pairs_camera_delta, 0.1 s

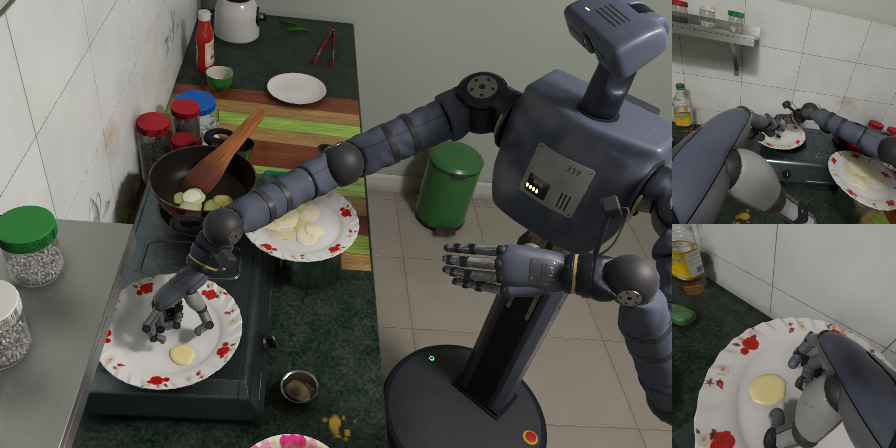R -285 213 1148, 6 96 28, -93 16 -33, 32, tips 15 14 108, 16 79 109, 6 44 74, -10 40 66, -22 39 59. L 228 47 993, -48 -5 87, 87 6 49, 96, tips 15 12 123, 21 -106 124, 4 -106 125, -13 -107 122, -28 -104 102. Camera 1110, 11 -73 -67

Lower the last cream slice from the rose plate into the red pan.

R: position x=+2 y=+23 z=-2 rotation rx=+0.0 ry=-0.1 rz=+0.2 grip=+1 thumb thumb_x=+0 thumb_y=-1 thumb_z=+0 index index_x=+0 index_y=+0 index_z=+0 middle middle_x=+0 middle_y=+0 middle_z=+0 ring ring_x=+0 ring_y=+0 ring_z=-1 little little_x=+0 little_y=+0 little_z=+0 | L: position x=+0 y=+1 z=+0
